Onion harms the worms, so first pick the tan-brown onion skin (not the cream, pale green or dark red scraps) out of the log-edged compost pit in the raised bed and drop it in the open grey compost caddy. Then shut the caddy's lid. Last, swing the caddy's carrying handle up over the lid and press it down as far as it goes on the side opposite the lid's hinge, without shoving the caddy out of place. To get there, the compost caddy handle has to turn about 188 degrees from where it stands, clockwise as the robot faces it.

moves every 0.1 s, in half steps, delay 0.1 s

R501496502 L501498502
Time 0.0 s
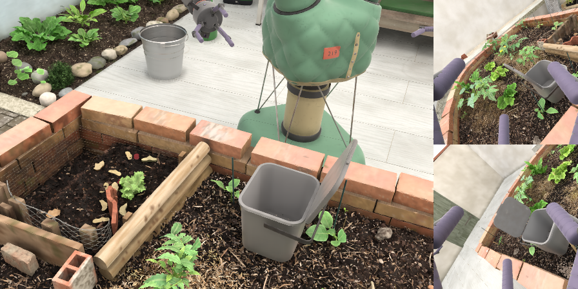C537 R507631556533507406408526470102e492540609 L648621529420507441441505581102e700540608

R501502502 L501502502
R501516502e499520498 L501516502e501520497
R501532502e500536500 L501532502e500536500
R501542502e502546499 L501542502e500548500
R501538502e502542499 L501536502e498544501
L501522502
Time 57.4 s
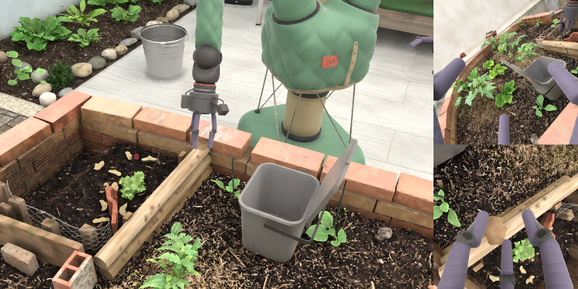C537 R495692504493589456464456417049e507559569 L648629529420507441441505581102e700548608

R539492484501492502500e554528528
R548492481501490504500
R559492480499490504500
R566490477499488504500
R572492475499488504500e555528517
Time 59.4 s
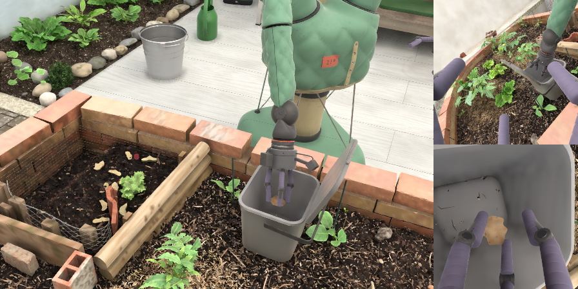C537 R551719476497587450496450414049e545600564 L648629529420507441441505581102e700548608

hold
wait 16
R501496502500500500520
hold
hold
hold
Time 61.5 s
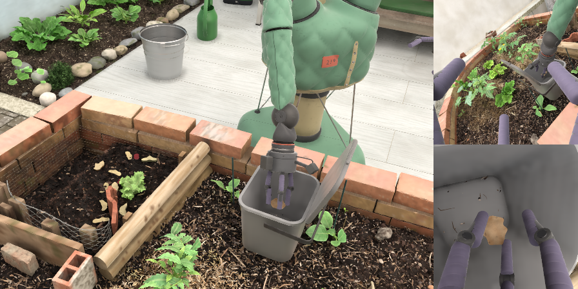C537 R551721476497587450495450414049e546602564 L648629529420507441441505581102e700548608

hold
hold
R498494501
R499480503498500501500
R498458505
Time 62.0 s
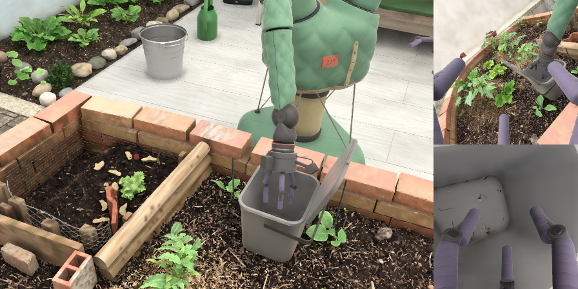C537 R551721476497587450495450413069e546602564 L648629529420507441441505581102e700548608

R499424509
R499394511498506501500e492410513
R504364511500522500500e495378510
R510344509502542499500e506368506
R522332501501560497500e522376509
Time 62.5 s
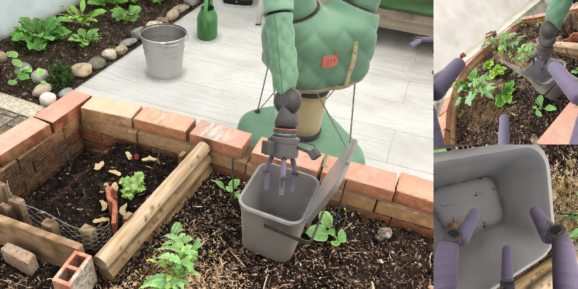C537 R551710477496586449494449414069e545590567 L648629529420507441441505581102e700548608

R535332492501572496500
R552338480499580492500
R568346470497582491500
R582356463494578487500
R594372459494568487500
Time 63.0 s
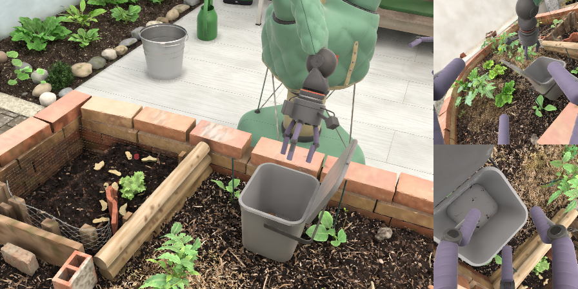C537 R558675475476586456453450428069e551569568 L648629529420507441441505581102e700548608

R604402453492546488500e567498468
R608436452492524490500e565514467
R597468456494508494500
R578484462494498496500
R549494477
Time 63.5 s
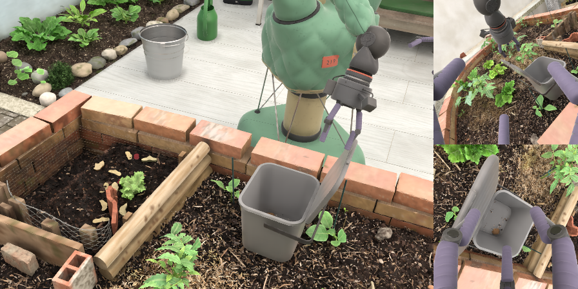C537 R577658465469586460430451448069e564568562 L648629529420507441441505581102e700548608

R526496489
hold
hold
R501496502498500501500
hold
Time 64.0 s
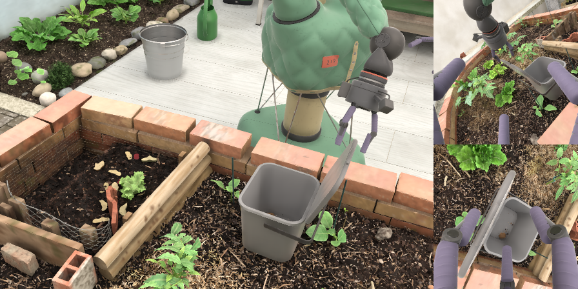C537 R584657462471586459430451448069e567569560 L648629529420507441441505581102e700548608

hold
hold
R498520501
R498542501
R498564501
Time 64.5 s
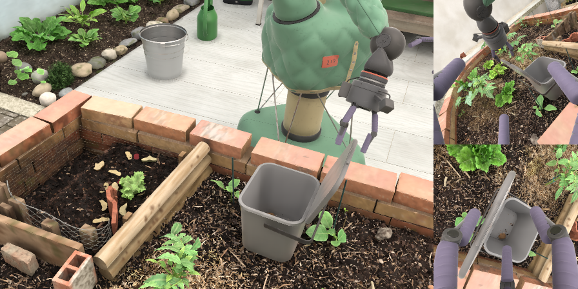C537 R584658462470586458430450448069e567569560 L649629529420507441441505581102e700548608

R494566502499500498500
R479544512496500495500
R461516522492502490500
R445494530490504489500
R433486534489504487500e449476547
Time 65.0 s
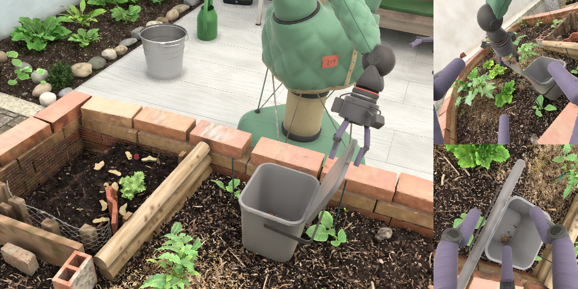C537 R582668463471586458430451449069e566574560 L649629529420507441441505581102e700548608

R417490541488504485500e439474557
R403496549487504481500e430470560
R392508554487504481500e425462551
R388520556486502479500e424466543
R392534556486502479500e428474538
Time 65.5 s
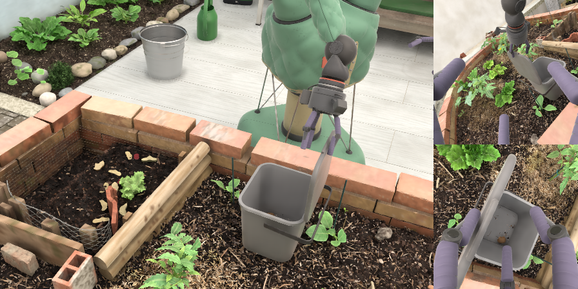C537 R565667471480584450423455455069e553567571 L648629529420507441441505581102e700548608

R397546557486500479500e435490537
R405562556486500477500e445518536
R414570551486500477500e456540538
R437560539490498482500e470542529
R462542526494498487500e482536517
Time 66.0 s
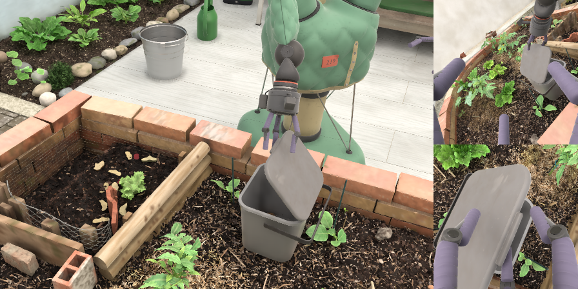C537 R544677481492581442416462460069e541567579 L648629529420507441441505581102e700548608

R480526515e491524503
R488518508496498495500e492520496
R489518506e492512496
R489518506497498497500e492514494
R491516505499498496500e494516494
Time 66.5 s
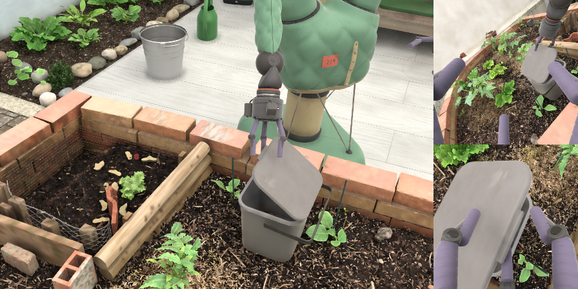C537 R539684485498579439415466460069e538572581 L648629529420507441441505581102e700548608

R492516507498498494500e492516494
R490516508e491514493
R490518508496500495500e489510491
R490518508e490514489
R482530517499498496500e477510476
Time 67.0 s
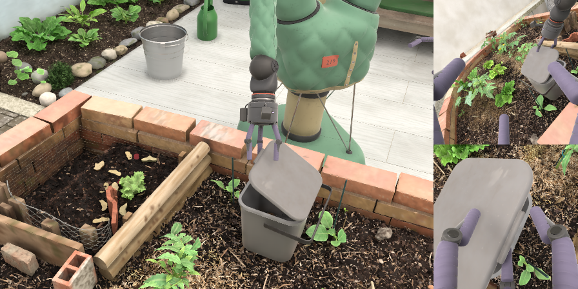C537 R537688486500578438414468459069e536574581 L648629529420507441441505581102e700548608

R472548529499498496500e463510466
R465562540e451510456
R462570543e452524459
R466568537
R474566528
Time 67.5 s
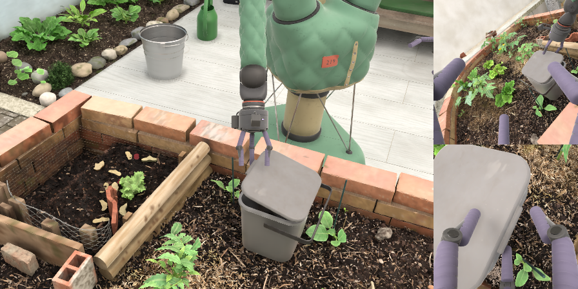C537 R531698491502578437414469459069e529576575 L648629529420507441441505581102e700548608

R483556519
R491544510
R495530504
R499524503
R499518503
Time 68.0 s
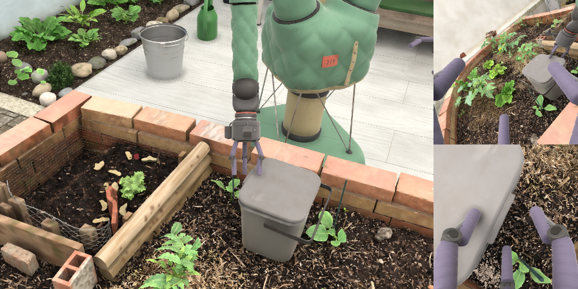C537 R528710494503578437414470459069e526584571 L648629529420507441441505581102e700548608

hold
R501508502
hold
hold
R502486506501500502487
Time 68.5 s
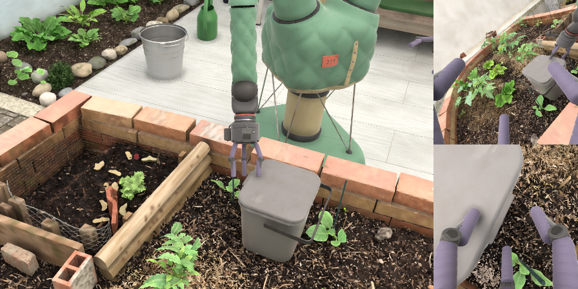C537 R528711494503577436414470459070e525585571 L648629529420507441441505581102e700548608

R503462509499500503500
R515426514495498504500
R534402518489498506500
R575418527484494510500e531436521
R617450533484492514500e546464499
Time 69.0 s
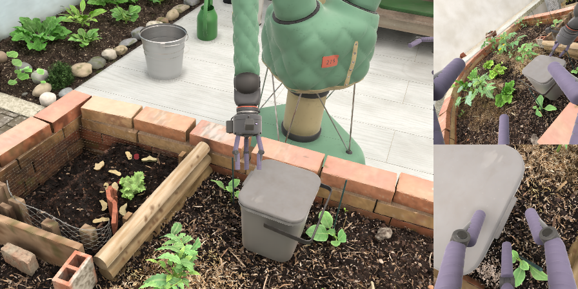C537 R530703496502575434415467460057e527578574 L648629529420507441441505581102e700548608

R647480538483488525500e562488478
R660494540485486537500e583506459
R663500543488484551500e606518444
R661504542489480561500
R655512539494480568500
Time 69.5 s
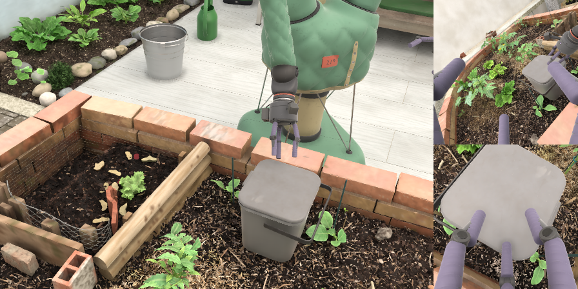C537 R557697502495568427425449458057e539574570 L648629529420507441441505581102e700548608

R647522534496480567500
R629540517496484561500
R607558497496490550500
R579572479497496533500
R559578469495500517500
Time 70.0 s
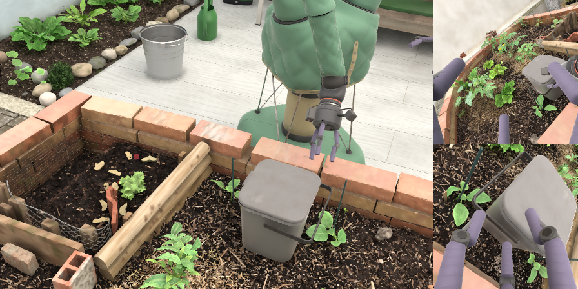C537 R585703506477559423459422453057e567586562 L649629529420507441441505581102e700548608

R540572469496502506500
R527560474
R515538482497502499500
R507518489
hold
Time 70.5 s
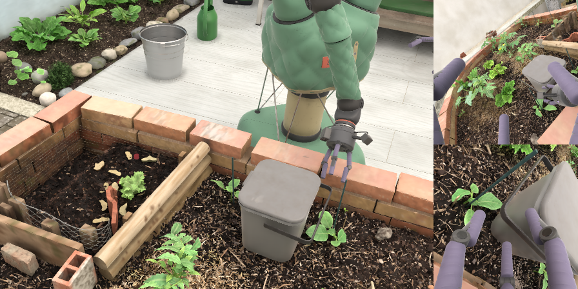C537 R594716500472555422465418455057e578603560 L649629529420507441441505581102e700548608

hold
hold
hold
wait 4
R492506490499500503500
R488516479499500504500
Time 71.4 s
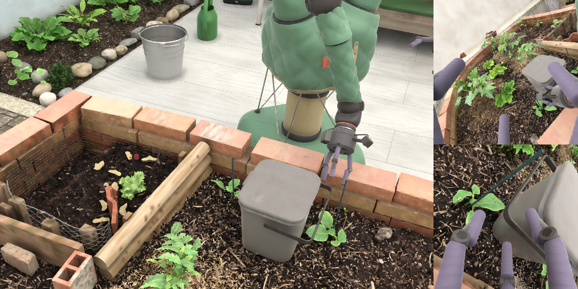C537 R594717499472555422464418455057e578604559 L649629529420507441441505581102e700548608

R484524467500498506500
R485526463501498508500
R486524465499498509500
R488518470499500504500
R491498480500506494500
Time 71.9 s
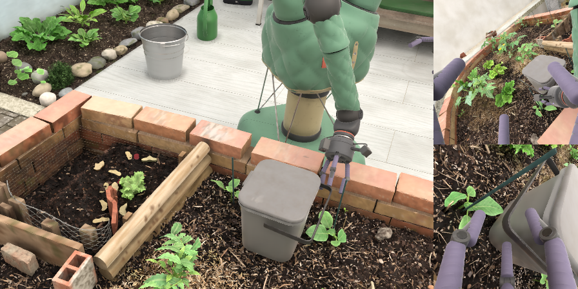C537 R592722493470554421468416455057e577610557 L649629529420507441441505581102e700548608

R495472487500512481500
R493444492499520466500
R490426495501528455500
R480414498503534446500
R469410502504540444500
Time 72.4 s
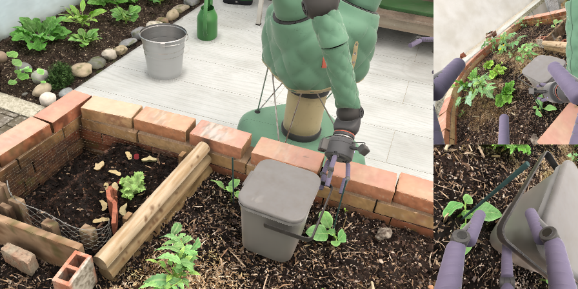C537 R590719491470557423457420458057e575603557 L649629529420507441441505581102e700548608

R456410507506548443500
R444414511508554444500
R432422517510560444500
R421432523513562445500
R409446531511560445500
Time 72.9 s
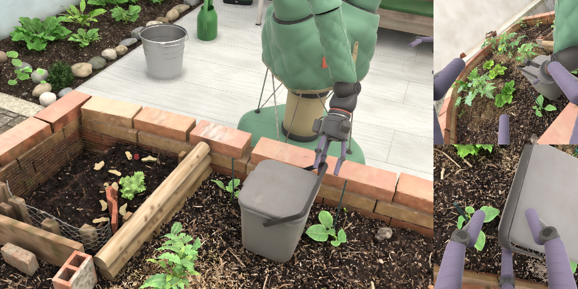C537 R583702491473570434420445475057e565581560 L649629529420507441441505581102e700548608

R400458537509558446500
R396476542509558446500
R394492543507560447500
R401506538505562447500
R408518534501566449500
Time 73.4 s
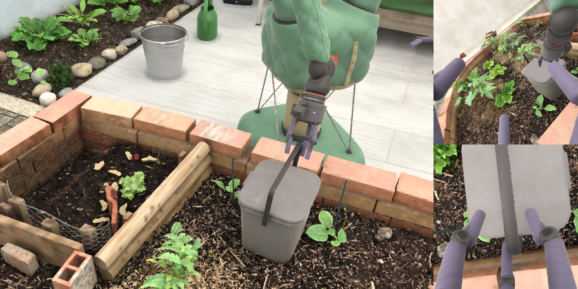C537 R563693498480584450402484513057e549567567 L648629529420507441441505581102e700548608

R419528530500568451500
R428532523499570454500
R437534520498572458500
R443534518497570461500
R450530520497562467500
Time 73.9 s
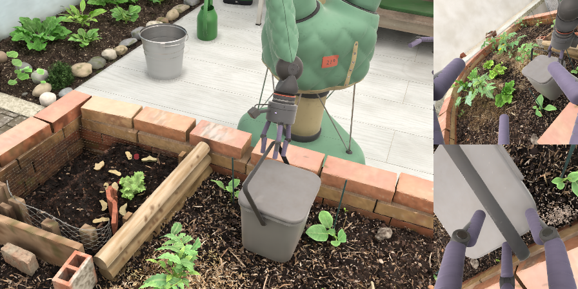C537 R547699504488590458419515556057e539569572 L648629529420507441441505581102e700548608

R453526523498548475500
R460516524500522487500
R465506527502500499500
R477500521501490504500
hold
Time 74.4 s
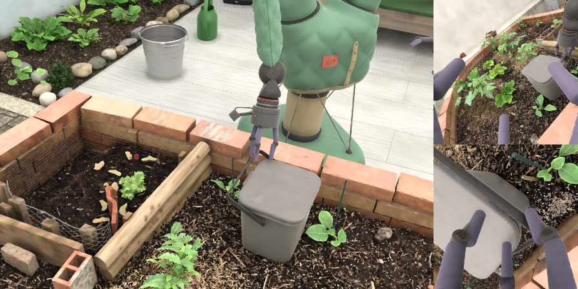C537 R538704508491591460440527576057e535573576 L648629529420507441441505581102e700548608

hold
hold
hold
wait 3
R501498504
hold
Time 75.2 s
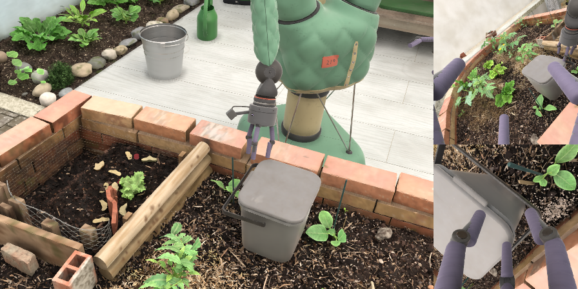C537 R536704509491591460437526573057e535573577 L648629529420507441441505581102e700548608

hold
hold
R501500508499492504460e497500491
R501504516501484508460e494498489
R503510527502474512460e493500492
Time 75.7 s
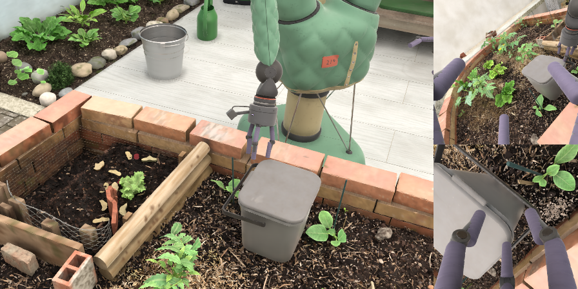C537 R536704510490591460436525573057e535573577 L648629529420507441441505581102e700548608

R502512531503468516500e494500494
R504514535504464518460e494502494
R503518533503464516463e493510492
R503532528502472512500e491518486
R503542520503480508500e493534481
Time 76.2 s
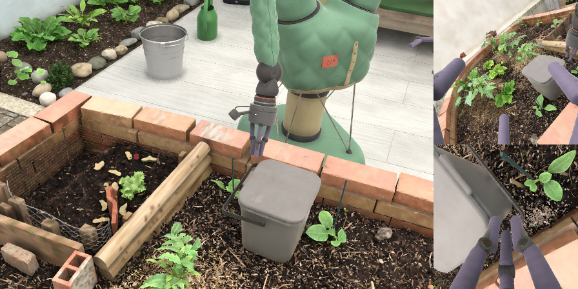C537 R537707515490591460420517558017e533573576 L648629529420507441441505581102e700548608

R502546512e495540480
R500540506e497536484
R499530504499498503500
R500520500
R501512502
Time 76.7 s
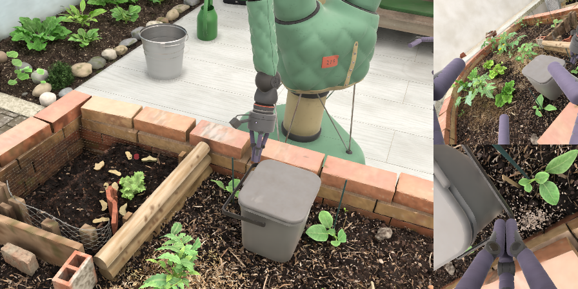C537 R537716518490591460415513551003e532579573 L648629529420507441441505581102e700548608

R501504502500500500500
R501500502
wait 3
R500502500
R500504500
R501496502
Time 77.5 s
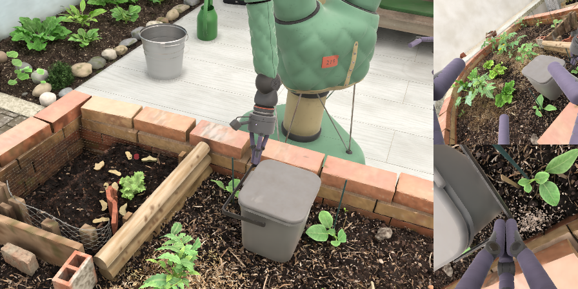C537 R537718518490591460415513551003e532581573 L648629529420507441441505581102e700548608

hold
hold
hold
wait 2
R501466502500500500540
R500432506500500500540
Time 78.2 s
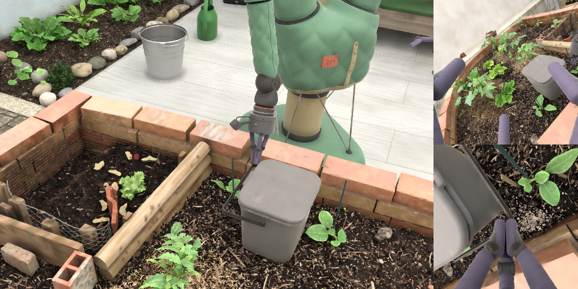C537 R537717518490591460415513551003e532581573 L648629529420507441441505581102e700548608

R503390516501496502540
R507368532501492504540
R510358554503482508540
R514360571503476509540
R515372581504472511539
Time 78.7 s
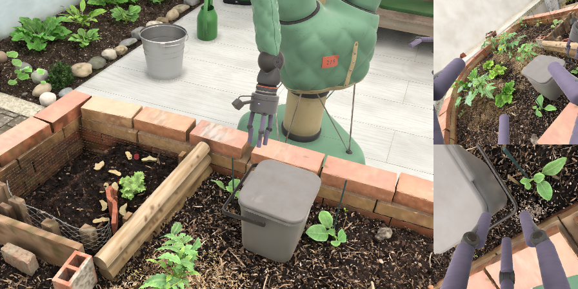C537 R538698522490591460413511548043e532563579 L648629529420507441441505581102e700548608

R515386580504472511500
R513410568504476511500
R509434552503480509500
R505462532
R501480516
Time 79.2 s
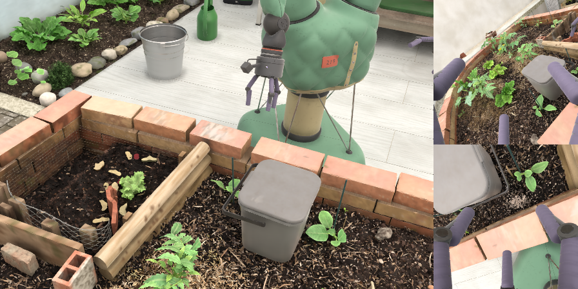C537 R541678535490591460406504533082e533542593 L648629529420507441441505581102e700548608

hold
hold
R501496502
hold
hold
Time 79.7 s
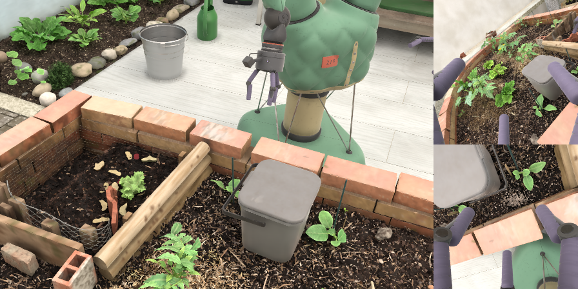C537 R541675537490591460405502530082e533540595 L648629529420507441441505581102e700548608

hold
hold
hold
hold
hold
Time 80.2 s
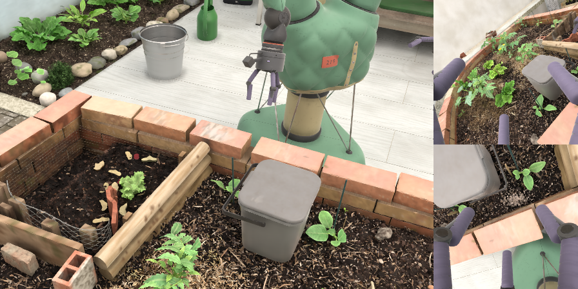C537 R541675537490591460405502530082e533540595 L648629529420507441441505581102e700548608

done
